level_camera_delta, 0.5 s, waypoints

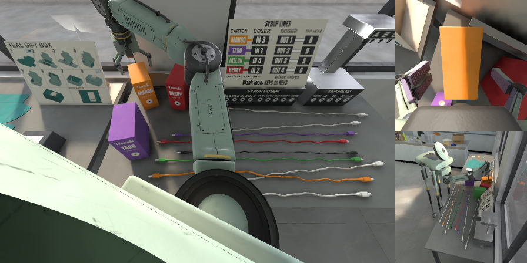R -288 361 592, -7 98 16, 92 0 39, 120. Base. Head 24 57. Camera 548, 0 84 55, 100 0 0

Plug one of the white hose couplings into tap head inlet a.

R500548500500500500500 E501499
